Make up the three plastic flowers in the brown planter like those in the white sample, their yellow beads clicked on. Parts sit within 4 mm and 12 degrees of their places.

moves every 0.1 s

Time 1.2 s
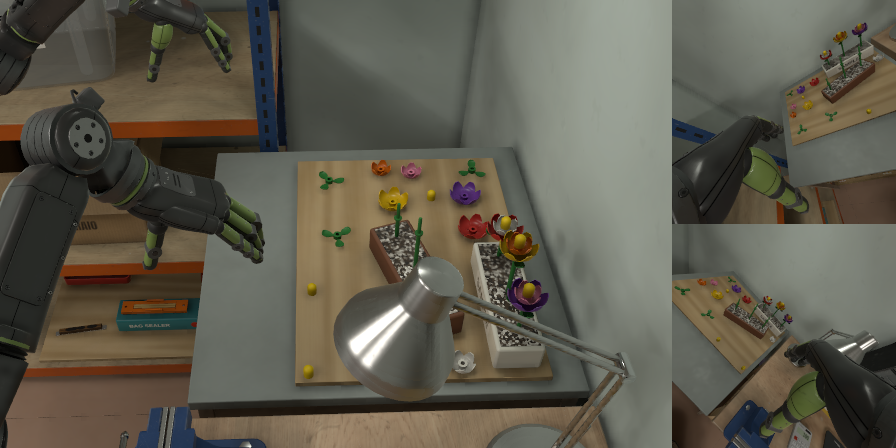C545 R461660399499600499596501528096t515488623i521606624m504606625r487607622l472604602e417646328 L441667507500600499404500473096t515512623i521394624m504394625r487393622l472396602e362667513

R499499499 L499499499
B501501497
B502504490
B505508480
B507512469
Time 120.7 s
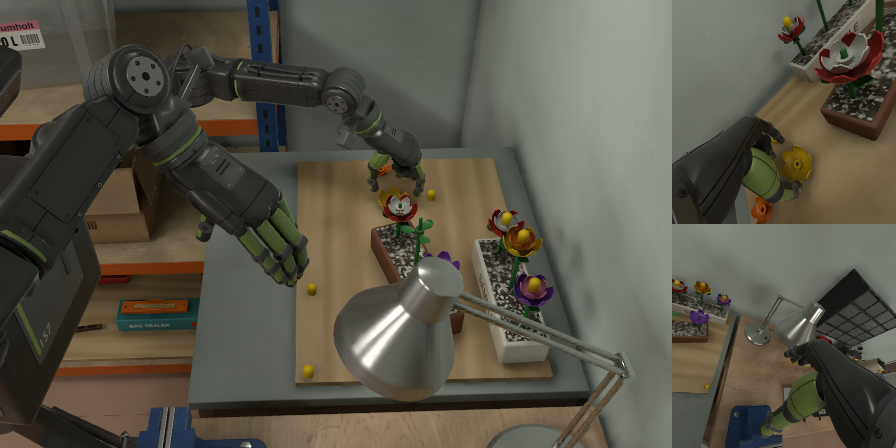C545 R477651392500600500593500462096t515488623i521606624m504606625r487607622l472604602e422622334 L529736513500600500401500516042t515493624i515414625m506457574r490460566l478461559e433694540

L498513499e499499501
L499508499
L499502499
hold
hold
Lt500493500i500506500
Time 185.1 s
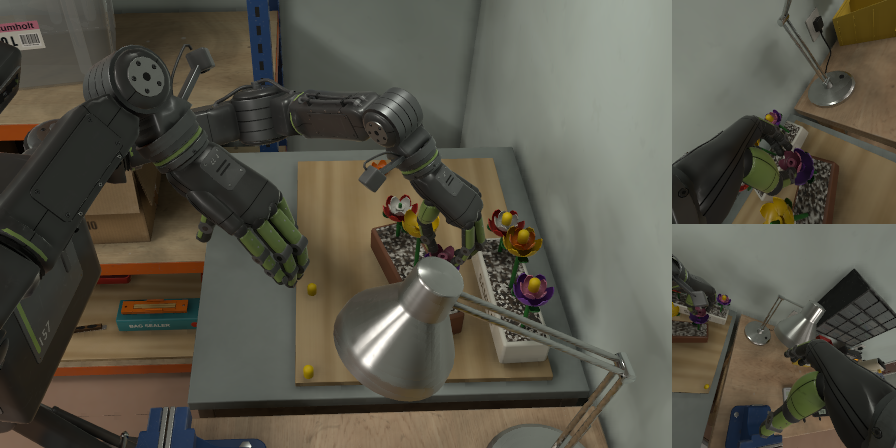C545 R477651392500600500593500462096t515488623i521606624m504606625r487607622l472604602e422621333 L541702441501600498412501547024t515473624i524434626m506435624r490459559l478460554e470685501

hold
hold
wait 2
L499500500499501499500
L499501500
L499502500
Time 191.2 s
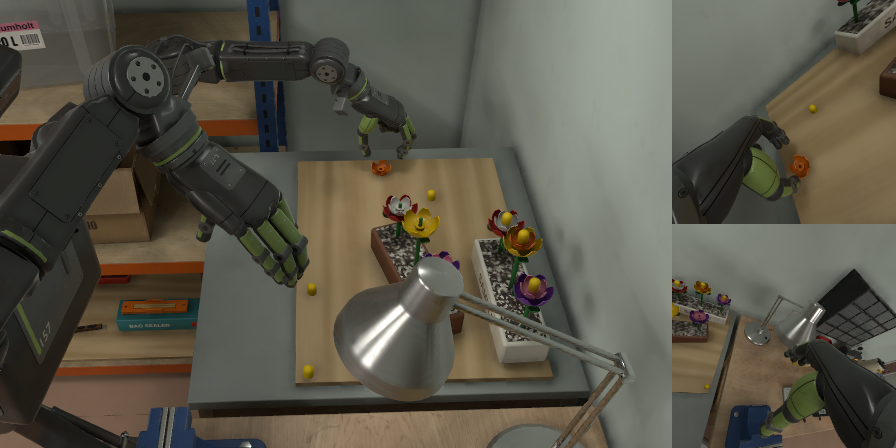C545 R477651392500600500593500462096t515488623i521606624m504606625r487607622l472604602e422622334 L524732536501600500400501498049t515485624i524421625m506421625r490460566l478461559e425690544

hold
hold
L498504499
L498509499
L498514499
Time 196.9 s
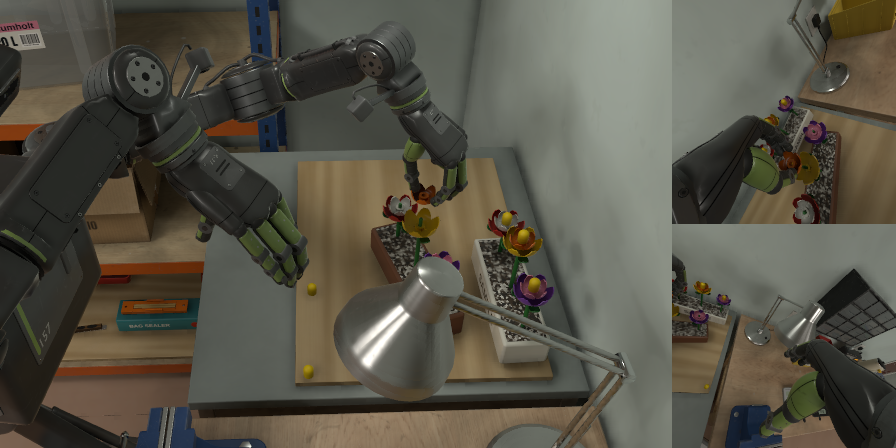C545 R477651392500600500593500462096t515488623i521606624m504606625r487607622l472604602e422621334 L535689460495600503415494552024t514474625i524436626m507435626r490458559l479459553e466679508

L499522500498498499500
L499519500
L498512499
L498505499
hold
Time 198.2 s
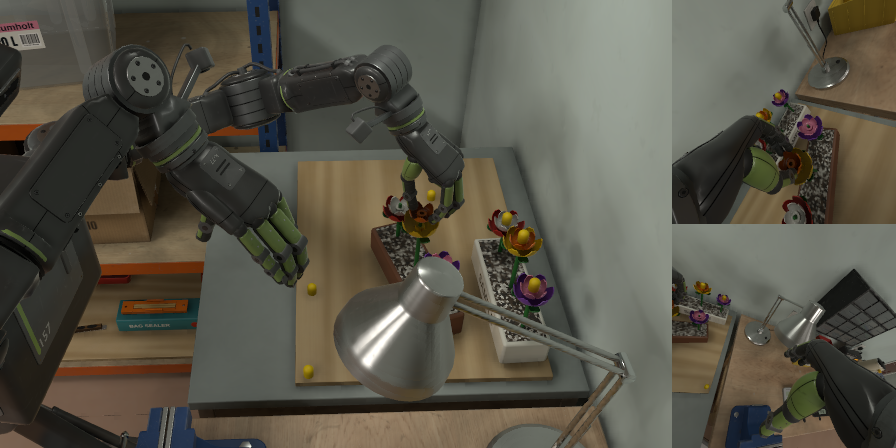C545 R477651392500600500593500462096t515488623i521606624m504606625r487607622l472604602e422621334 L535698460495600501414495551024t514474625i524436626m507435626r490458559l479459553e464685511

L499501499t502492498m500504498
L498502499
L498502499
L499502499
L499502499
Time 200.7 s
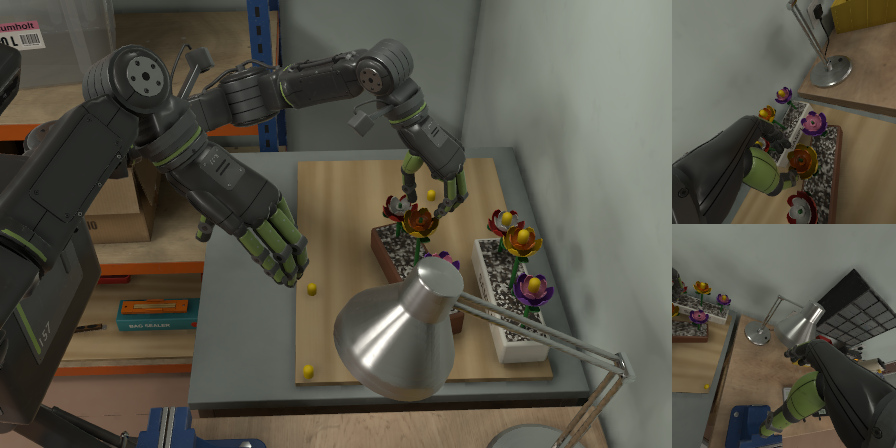C545 R477651392500600500593500462096t515488623i521606624m504606625r487607622l472604602e422621334 L536696464495600501414495550033t515477625i523429626m507430625r490458564l478461559e464684512

L507500543500495499500e491500515
L509510551500494499500r500501501e487505519
L509513552500494499500r500501501
L508515551501493498500
L508517551501493498500
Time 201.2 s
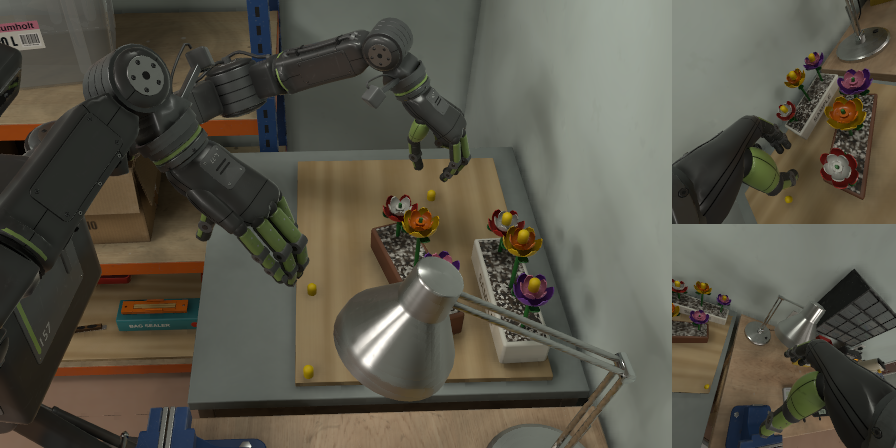C545 R477651393500600500593500462096t515488623i521606624m504606625r487607622l472604602e422621334 L541703491497600501408497539031t515477625i523430626m507430625r490460566l479461559e457686521

L508520548500493498500
L508524547500493499500
L507530543501493499500
L506535536501494498500
L504539527
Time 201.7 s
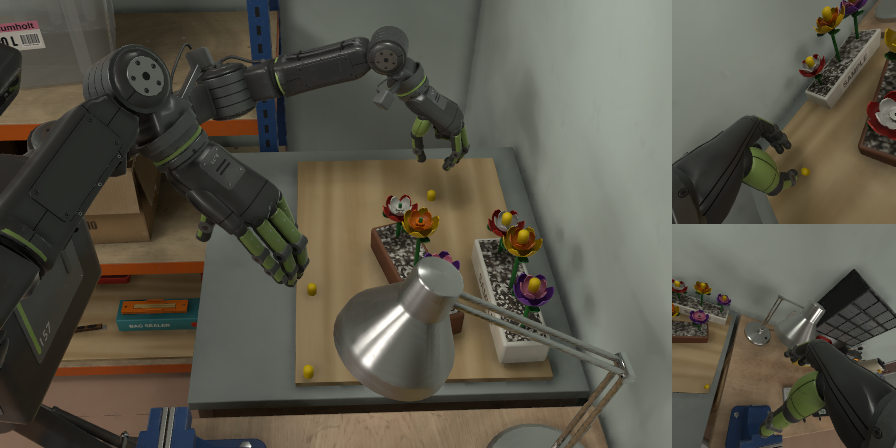C545 R477651392500600500593500462096t515488623i521606624m504606625r487607622l472604602e422621334 L546719515499600500404499528031t515477625i523430626m507430625r490460566l479461559e452692526

L501538514500498499500
L499531504e495509504
L498521500
L498510499
L499503498
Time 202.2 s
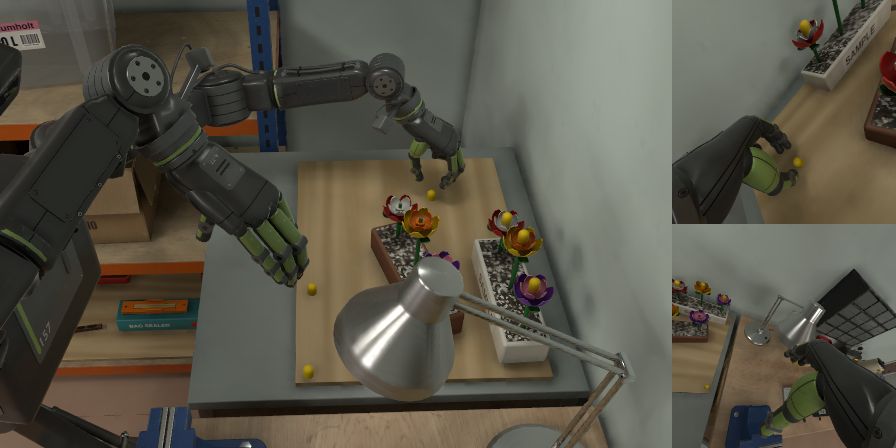C545 R477651392500600500593500462096t515488623i521606624m504606625r487607622l472604602e422621333 L546732517500600500404500527031t515477625i523430626m507430625r490460566l479461559e450696528

L499499499
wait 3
L500503499
L500509499
L500515498
L500517498
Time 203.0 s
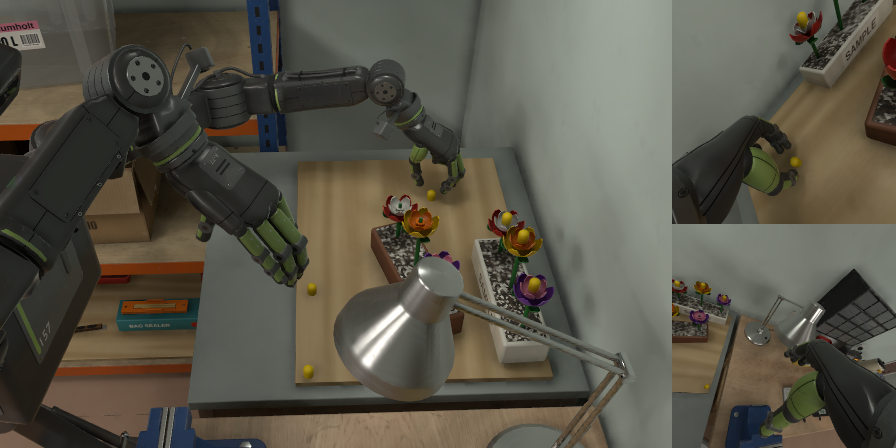C545 R477651392500600500593500462096t515488623i521606624m504606625r487607622l472604602e422621334 L547736517500600500404500527031t515477625i523430626m507430625r490460566l479461559e450698528

L500514499
L499507499
L498502499
hold
hold
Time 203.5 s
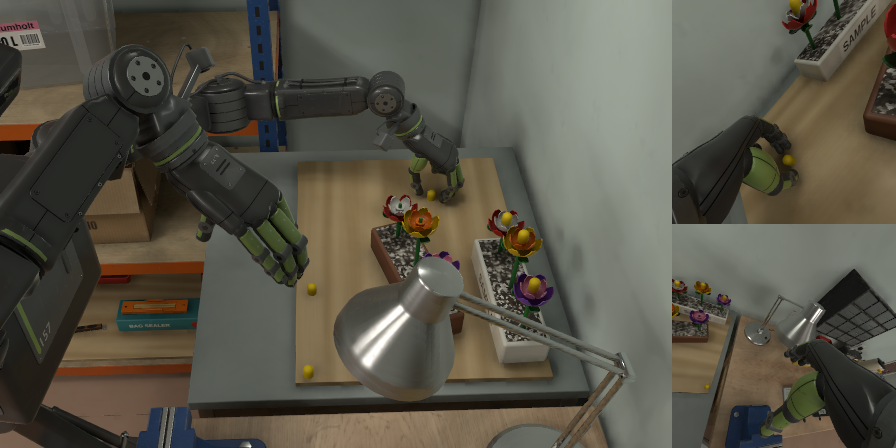C545 R477651392500600500593500462096t515488623i521606624m504606625r487607622l472604602e422621334 L547741517500600500404500527031t515477625i523430626m507430625r490460566l479461559e450700527

Lt500494500i500505500m500506500
hold
Lt500495500i500506500m500506500
Lt500495500i500506500m500506500
Lt500496500i500506500m500506500
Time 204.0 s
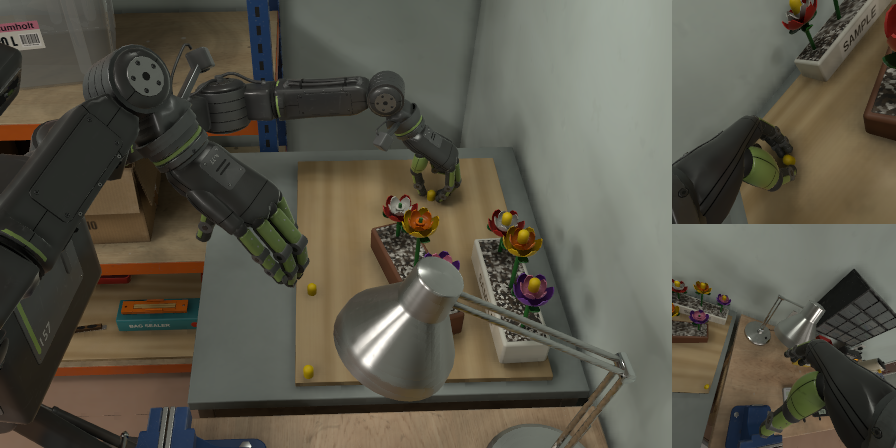C545 R477651392500600500593500462096t515488623i521606624m504606625r487607622l472604602e422621334 L547741517500600500404500527015t515469625i523438626m507439626r490460566l479461559e450700527

Lt500495500i500506500m500506500
Lt500495500i500506500m500506500
Lt499500500i500506500m500501500
L499499499t500495498i500502499m499503498
Lt501489496i499503498m499504497r500500498l500500498
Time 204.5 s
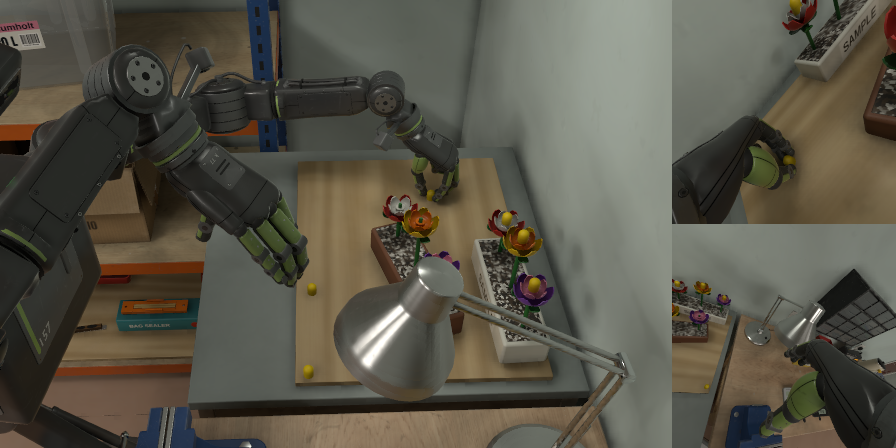C545 R477651392500600500593500462096t515488623i521606624m504606625r487607622l472604602e422621334 L547741517500600500404500527010t515468625i524444626m507443626r490460566l479461559e450700527

Lt502486495i499504497m499505497r500500497l501500497
Lt501490497i499504498m500504498r500500497
Li499505498m500505498r500500497l501499497
Lr500500497
Li499506498r500500497l500500498
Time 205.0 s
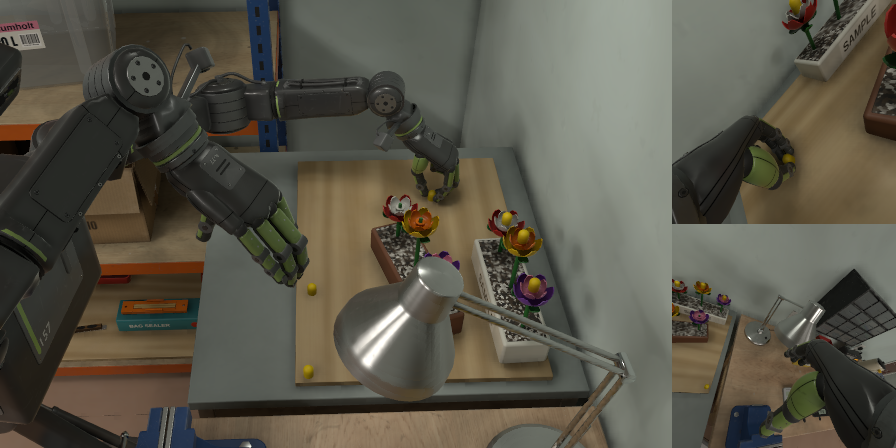C545 R477651392500600500593500462096t515488623i521606624m504606625r487607622l472604602e422621334 L547741517500600500404500527008t516466624i524442625m506443625r490460561l479460555e450700527

Lr500499497l500500498
Lt500490497l500500498
Li498506498r500499497l500499498
L499495500l500499498
L499490499m500506498r500499498
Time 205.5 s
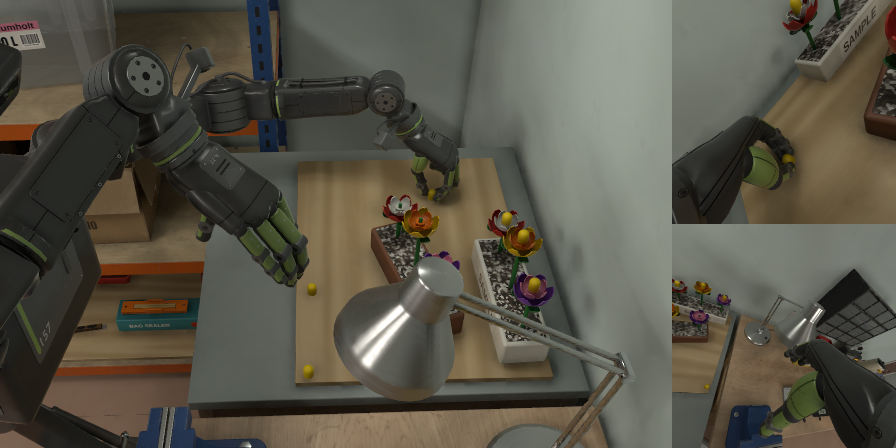C545 R477651392500600500593500462096t515488623i521606624m504606625r487607622l472604602e422621334 L547740517500600500404500527008t515465624i524442625m506443625r490459557l478459552e450700527

L498480498t501489497i499507498l500499499
L497472495500501500500r500498499
L493463488500503500500
L488458479500505499500t501488496
L484458471500506499500
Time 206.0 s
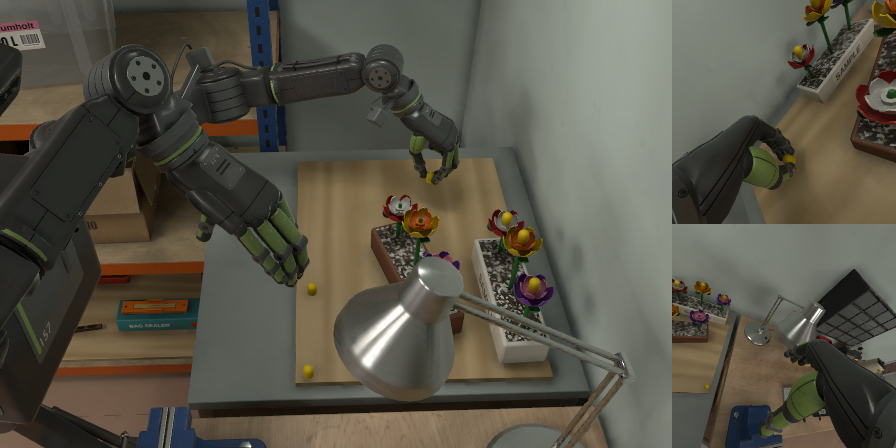C545 R477651392500600500593500462096t515488623i521606624m504606625r487607622l472604602e422621333 L543723511501600500405501532007t515466624i524443626m506443626r490457556l478458551e449695529

L481461466500507500500t501487496m500506497
L480464462500509500500i498507497
L479467460500509499500e500491501
L478470460499508500500e501490500
L478471461499508500500
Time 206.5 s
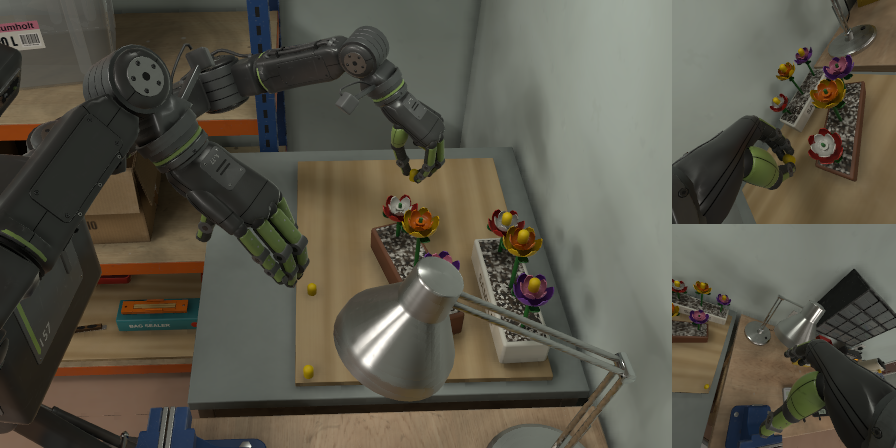C545 R477651392500600500593500462096t515488623i521606624m504606625r487607622l472604602e422621334 L534707492502600500411501545007t515466624i524443625m507443625r490457556l478458551e449690530

L481476464500507500500
L484484469500504500500
L490496481500502500500
L495506493
L498507499
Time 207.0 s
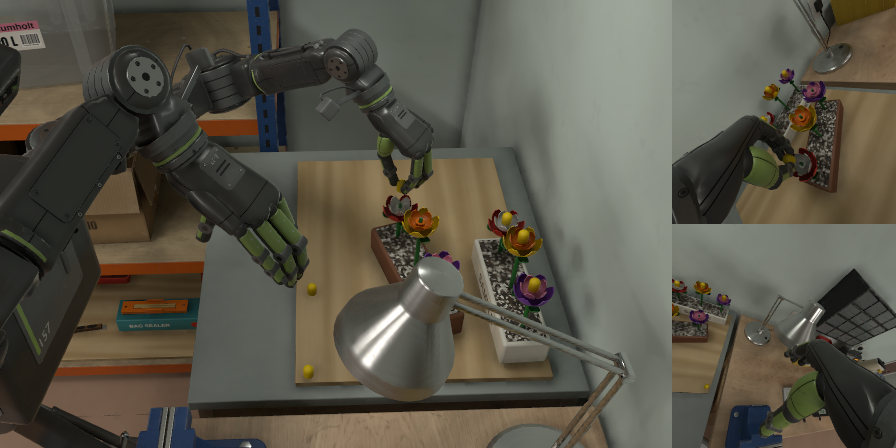C545 R477651392500600500593500462096t515488623i521606624m504606625r487607622l472604602e422621334 L527703480502600501414501551007t515466624i524443625m507443625r490457556l478458551e450689528

L499501500499500500500
hold
hold
hold
hold
hold
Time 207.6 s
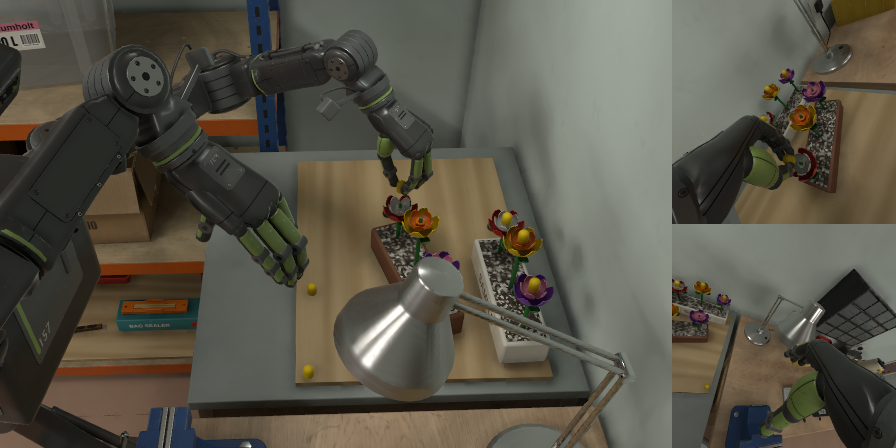C545 R477651392500600500593500462096t515488623i521606624m504606625r487607622l472604602e422621334 L527703480502600500414502551007t515466624i524443625m507443625r490457556l478458551e450689529

L499501499501499500500
L498504498501498500500
L498507497501497500500
L499508497501496500500
L499508498501497500500
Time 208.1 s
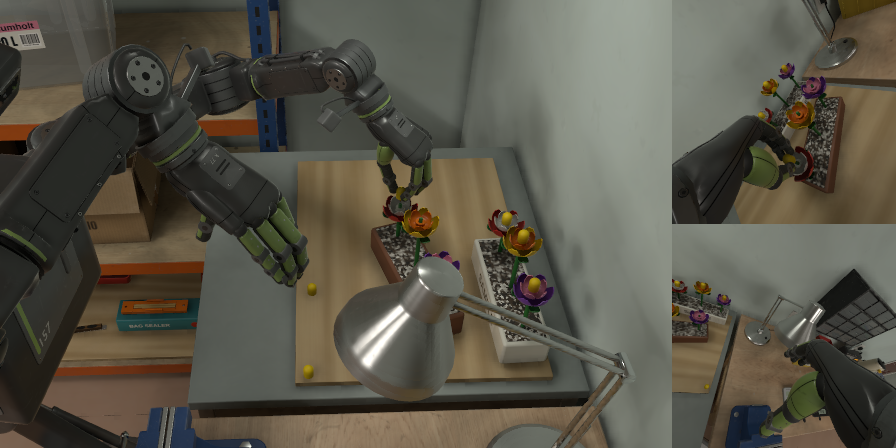C545 R477651392500600500593500462096t515488623i521606624m504606625r487607622l472604602e422621334 L527706479501600501412501547007t515466624i524443625m507443625r490457556l478458551e450690529

L499507499
hold
L499500499
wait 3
L498499499
L498500499500499499500
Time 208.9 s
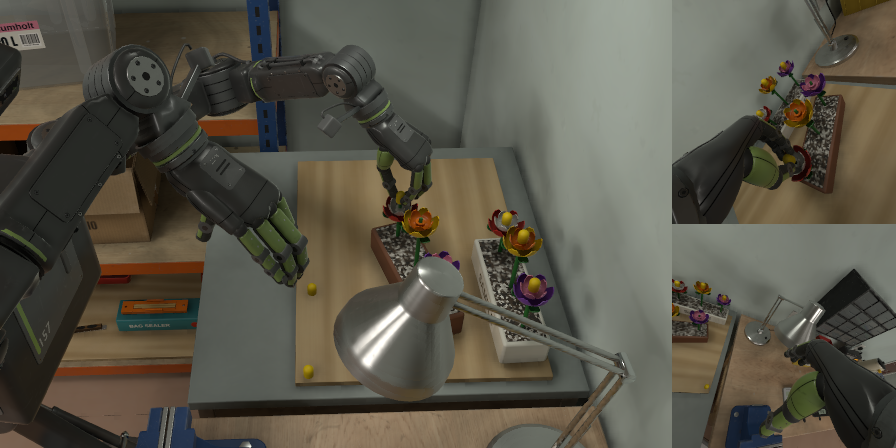C545 R477651392500600500593500462096t515488623i521606624m504606625r487607622l472604602e422621334 L527708479501600502411501547007t515466624i524443625m507443625r490457556l478458551e449691529

L499501499t502488496m499506497
L499503499
L498503499
L498503499
L499503499
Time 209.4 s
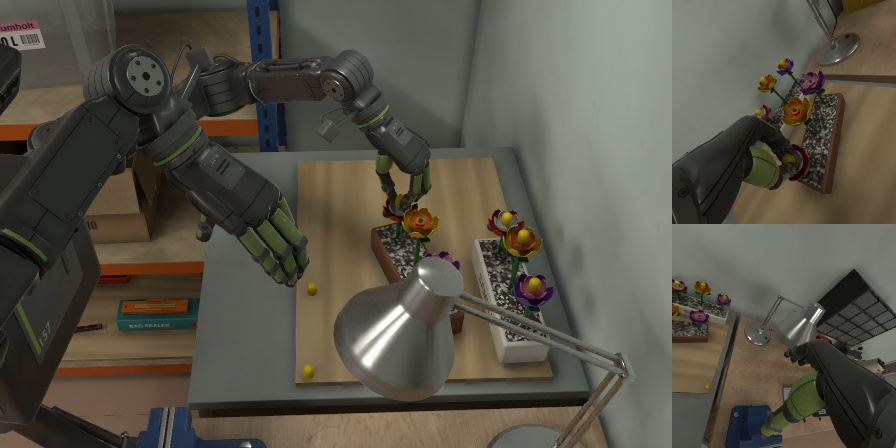C545 R477651392500600500593500462096t515488623i521606624m504606625r487607622l472604602e422621334 L527710479502600502411501546007t516466624i524443625m506443625r490457556l478458551e449692530

L499504499
L499503499
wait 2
Lt501494498i499504499m500503499
Lt500501500i500501500m500501500
Lt500502500i500498500m500498500
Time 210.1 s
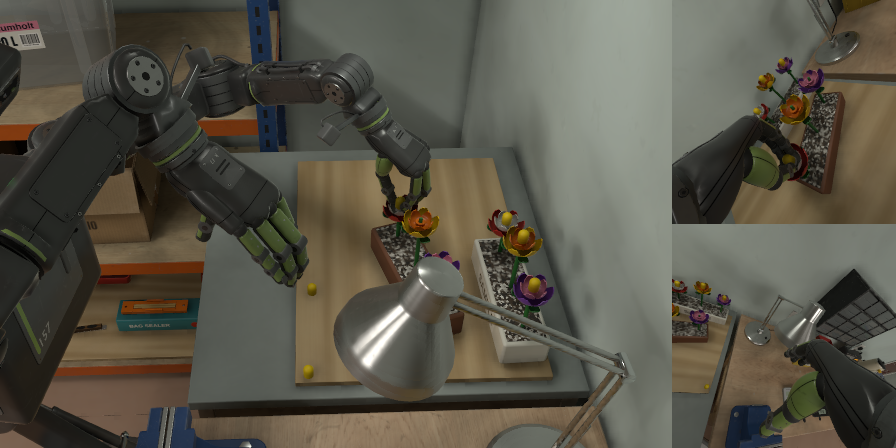C545 R477651392500600500593500462096t515488623i521606624m504606625r487607622l472604602e422621334 L527711479502600501411501546009t516467624i524443625m506443625r490457556l478458551e448693530

Lt500503500i500496500m500496500
hold
hold
Li500498500m500497500r500502502l501501502
hold
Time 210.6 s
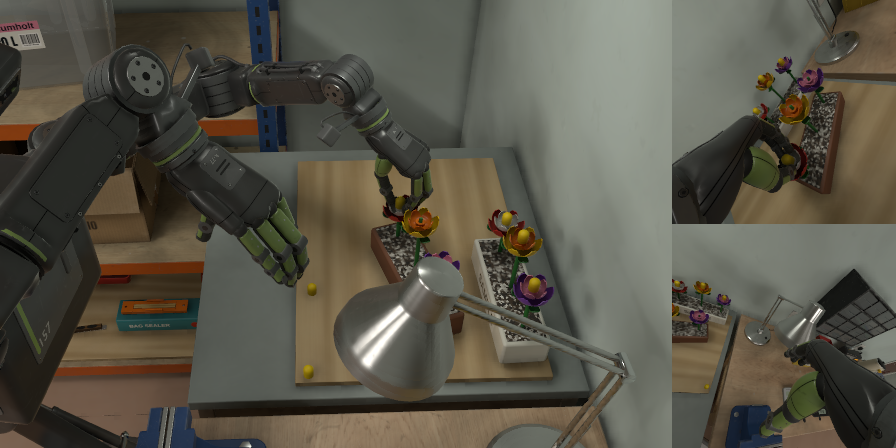C545 R477651392500600500593500462096t515488623i521606624m504606625r487607622l472604602e422621334 L527712479502600502411501546016t516470624i524439625m506439625r490457556l478459551e448693530

L499496500r500501503l500501503
L499494500
L498492499t499498500i500501500m500501500r500501508l500501506
L498490499499500501500t500493498i499504499m500503499r500501505l501501504
L497490500t499496500i500505500m500505500r500501505l501501504
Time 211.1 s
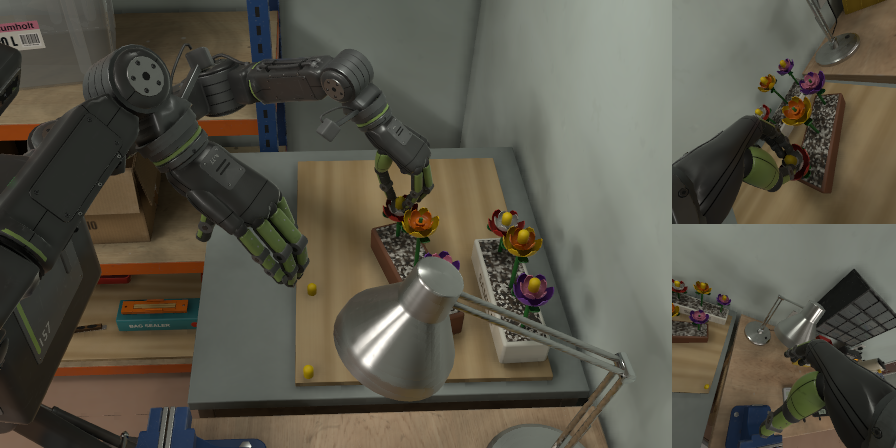C545 R477651392500600500593500462096t515488623i521606624m504606625r487607622l472604602e422621334 L527710479502600501411501546015t515469624i524438625m506438625r490460563l478460557e449692530

L497492500499500501500
L498495500499500501500t500499501i500504500m500504500
Lt500497500i500505500m500505500
Lt500497500i500505500
Lt500496500i500505500m500504500
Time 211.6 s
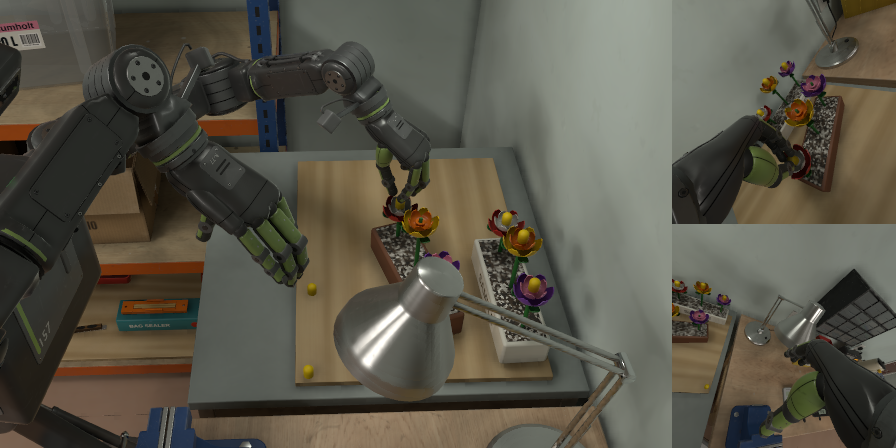C545 R477651392500600500593500462096t515488623i521606624m504606625r487607622l472604602e422621334 L526707480500600500411500546002t515463624i524446625m506446625r490460566l479461559e449691529

L498500499m500504500
Lt500496500
Lt500496500
Lt500499500i500501500
Lt500494498i499504499m500503499r500499499l500500499
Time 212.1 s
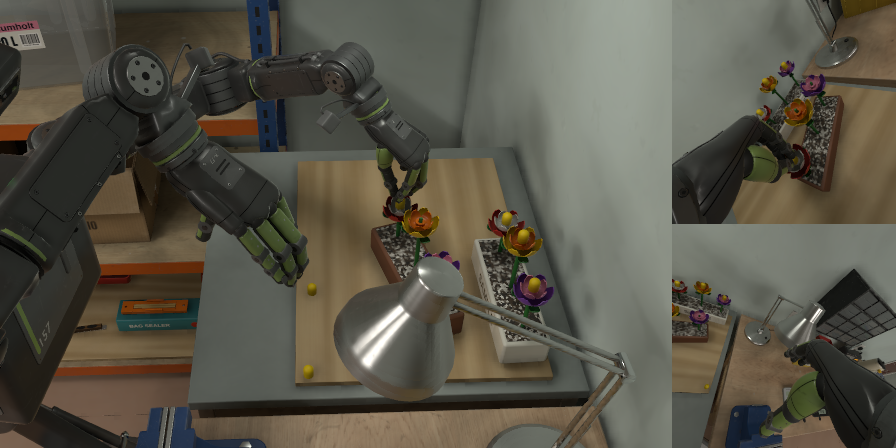C545 R477651392500600500593500462096t515488623i521606624m504606625r487607622l472604602e422621334 L526707480500600500411500546000t515459625i524449626m506449625r490460566l479461559e449691530

Lt501489496i498506498m500505498r500500497l500500497
L499501499t501491497l501500497
L499504499t500497499i499502499m500501499r500500497l501499497
L499507500r500500497l501499498
L499509500l500499498
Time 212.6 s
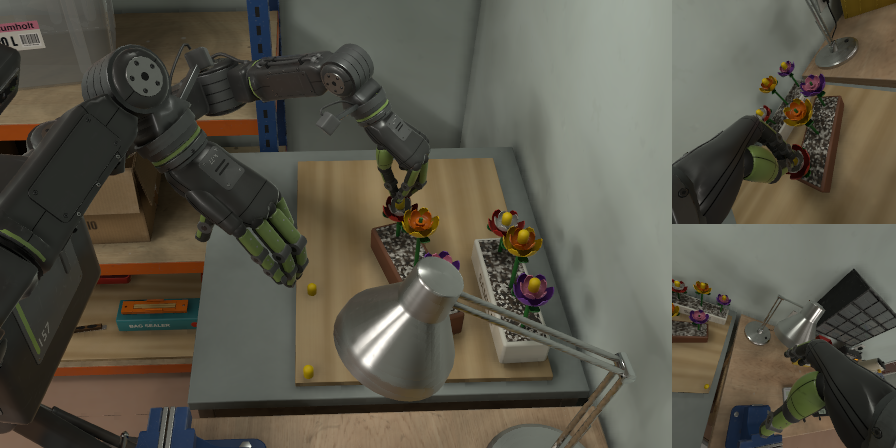C545 R477651392500600500593500462096t515488623i521606624m504606625r487607622l472604602e422621334 L526708480501600499411501546000t515459624i524450625m506452624r491460562l479461556e449692530

L499511500t501493498i499504499m500502500r499499499
L499514500r499499499
L499515501
L499515501m500498502
L499516500i499504498
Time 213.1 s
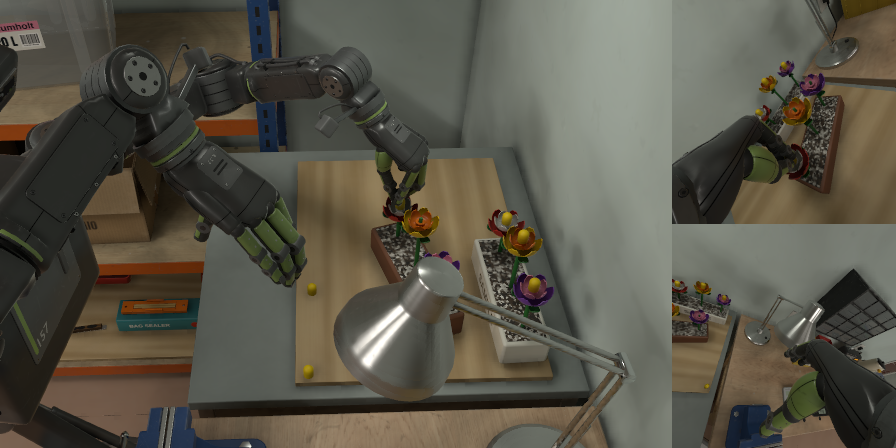C545 R477651392500600500593500462096t515488623i521606624m504606625r487607622l472604602e422621334 L526709480502600499411502546000t516460625i524450626m506456622r490459560l479460554e448692530

L499517500
hold
L499517501
hold
hold
L501499500
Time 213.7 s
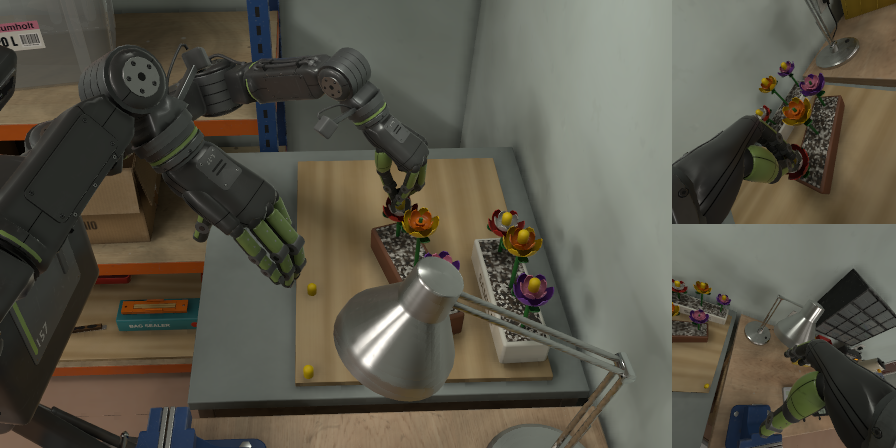C545 R476651392500600500593500462096t515488623i521606624m504606625r487607622l472604602e422621334 L526709479503600499411503546000t516460625i524451625m505456621r490459560l479460554e448693530

L500498500
L500496500
L498491500
L497481496t499496499i499501500m500498501r500500501l500500501
L493473489t499501499i500496500m500493501r500500503l501501502
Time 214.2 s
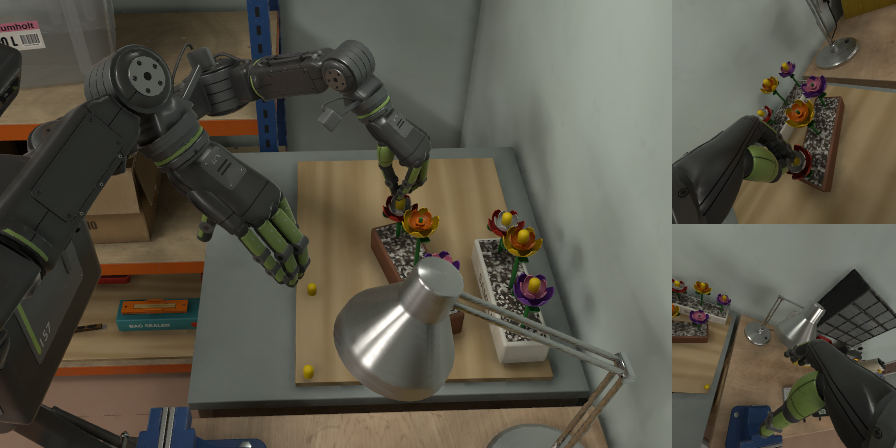C545 R477651392500600500593500462096t515488623i521606624m504606625r487607622l472604602e422621334 L527706480500600500411500546000t516459624i524450625m506453624r490459560l479460554e450691529

L486477476t499507500i501491500m501488501r500500504l501502503
L478486463501499500500t499505500i500494500m501492501r500499503l500502503
L474496457501498501500t500508501i500491500m500492501r500500502l500500502
L474503457500498501500t500506500i499494500m500494500r500500502
L474508457t500507500i500494500m500494500l500499501
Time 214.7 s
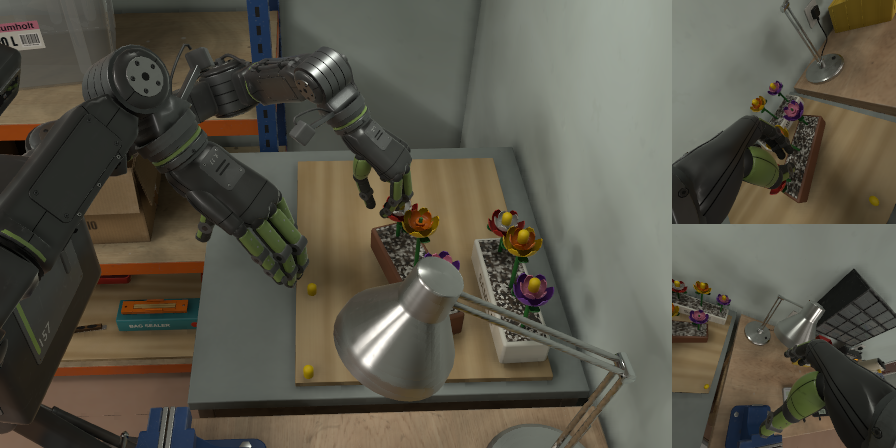C545 R477651392500600500593500462096t515488623i521606624m504606625r487607622l472604602e422621334 L516700461499600501410499544013t515467624i524439625m506439625r490459565l479461558e455689524

L473511457500498501500i500496500m500495500l500500501e511501487
L473513457t500505500i500495500m500495500
L474514457500498500500t500505500i500495500m500495500
L474516458500498501500t500505500i500495500m500496500
L473517459
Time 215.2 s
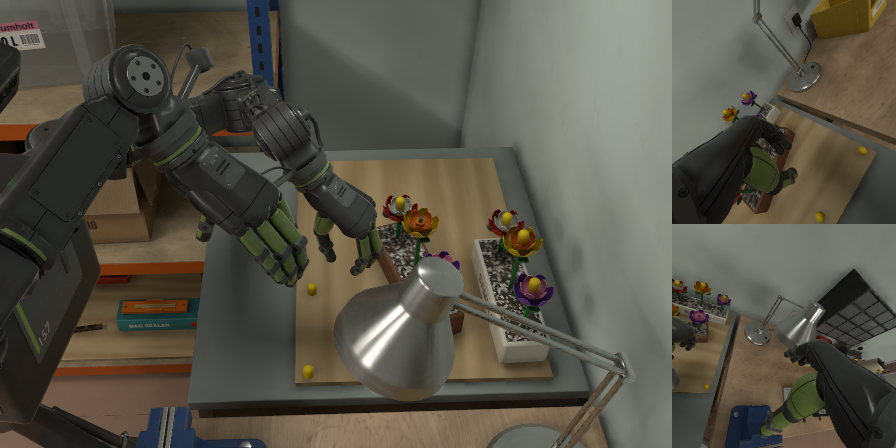C545 R477651392500600500593500462096t515488623i521606624m504606625r487607622l472604602e422621334 L502708439498600501409498540028t515475624i524431625m506431625r490459566l478461559e462691515

L474520460500499501500i500499500
L475523461500498500500
L478528465
L480531470500499500500e508514478
L486532480
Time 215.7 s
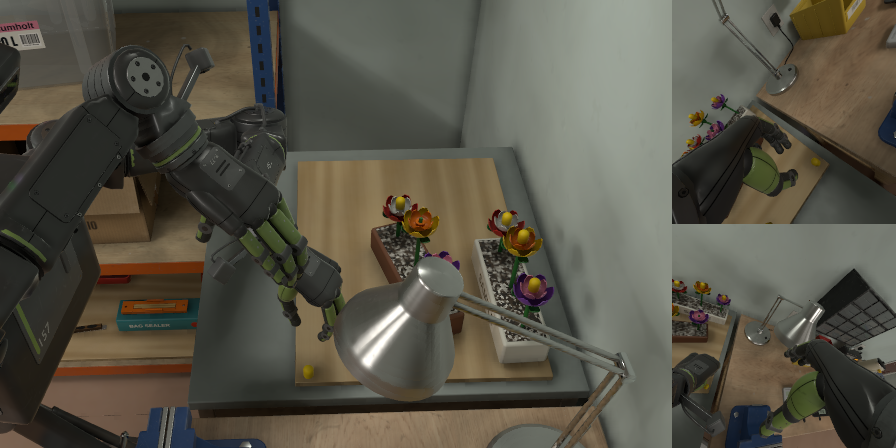C545 R477651392500600500593500462096t515488623i521606624m504606625r487607622l472604602e422621334 L490722420498600501408497538031t515476624i524430625m506430625r490459566l478461559e468698501

L492528491
L496521497
L498514500
L499506501
hold
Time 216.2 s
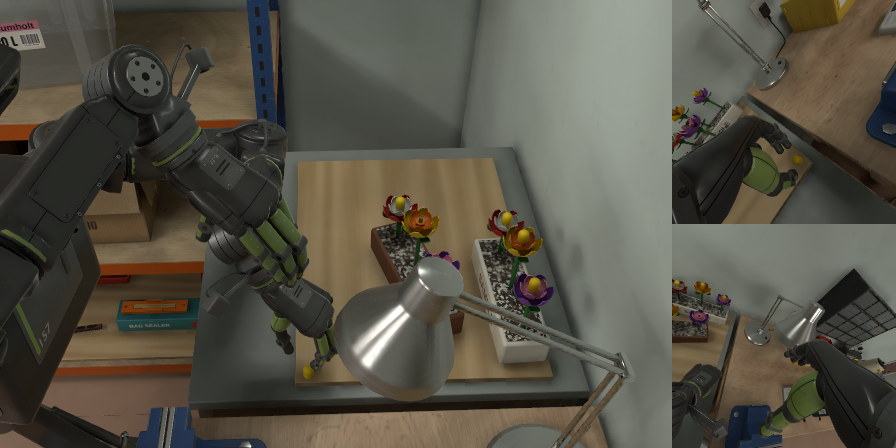C545 R477651392500600500593500462096t515488623i521606624m504606625r487607622l472604602e422621334 L489733417498600501407497538031t515476624i524430625m506430625r490459566l478461559e468703500

L499499500
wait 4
L499500501
hold
hold
hold
L501504499
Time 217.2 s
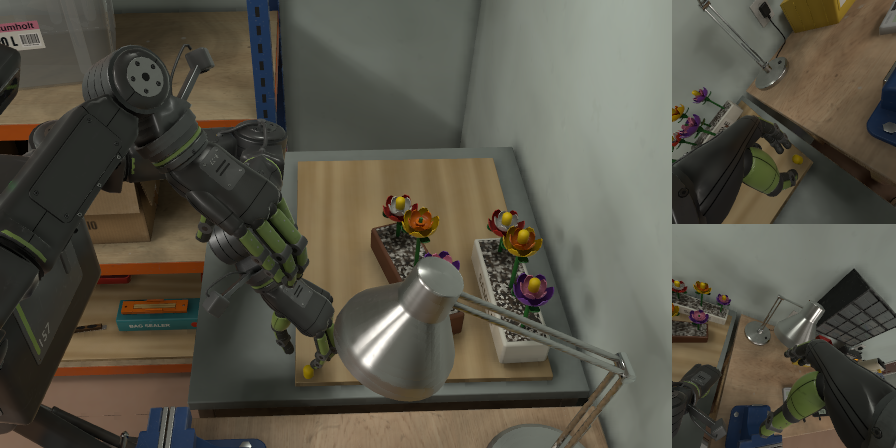C545 R477651392500600500593500462096t515488623i521606624m504606625r487607622l472604602e422621334 L489733418498600501407497538031t515476624i524430625m506430625r490459566l478461559e467703500

L502510499499500499500
L502516499499500498500
L502517499499500498500
L501514499
L500508500
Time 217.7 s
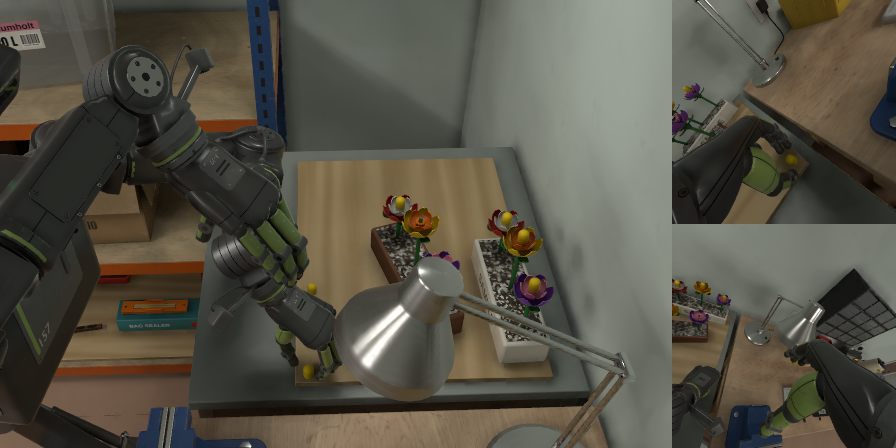C545 R477651392500600500593500462096t515488623i521606624m504606625r487607622l472604602e422621334 L490741417500600500407500538031t515476624i524430625m506430625r490459566l478461559e466708501

L499504500
hold
hold
Lt500495500i500505500m500504500
hold
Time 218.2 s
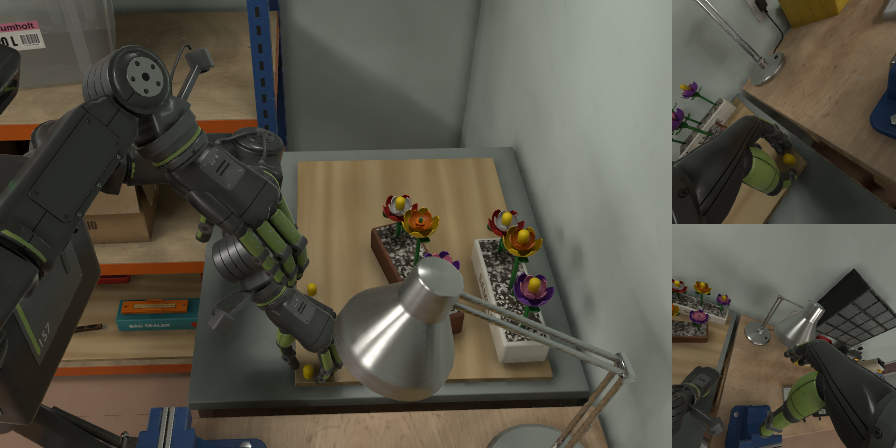C545 R477651392500600500593500462096t515488623i521606624m504606625r487607622l472604602e422621334 L490742417500600500407500538026t515474624i524433625m506432625r490459566l478461559e465709501

Lt500495500i500505500m500505500
Lt500496500i500505500m500505500
Lt500496500i500505500m500505500
Lt500496500i500505500m500505500
Lt500496500i500505500m500505500
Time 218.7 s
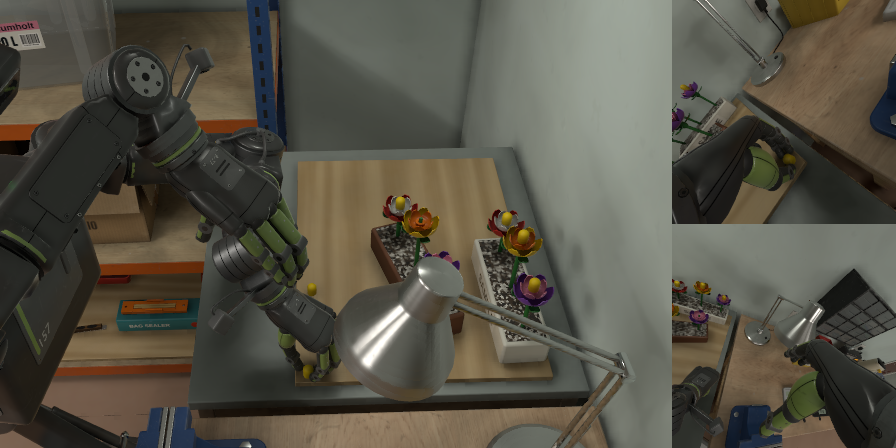C545 R477651392500600500593500462096t515488623i521606624m504606625r487607622l472604602e422621334 L490742417500600500407500538012t515468624i524440625m506440625r490459566l478461559e465709501

Lt500496500i500505500m500505500
Lt500501500i500501500m500505500
Lt500497499i499502499m500501499
Lt501491497i499504498m500502498r500500498l500499499
Lt501488497r500500497l501500497
